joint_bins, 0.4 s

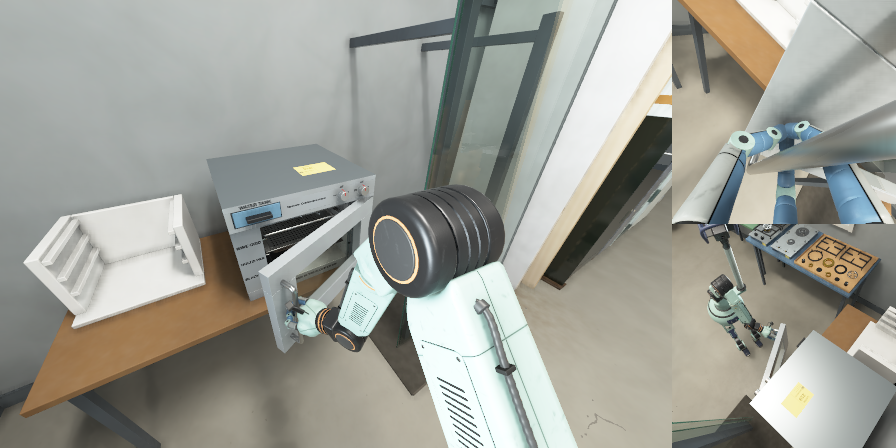R joints -8 27 129 -32 -46 97, 515 180 170, 70 50 -51, 58 -81 0, 0, tips 0 -3 145, 6 4 146, -4 6 146. Torso joints 241. Base. Head -17 33. Camera 59 183 769, 80 -25 -55, -30 -95 0

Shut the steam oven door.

100 144 86 193 159 110 6 128 109 144 148 141 154 107 140 154 128 128 128 128 128 128
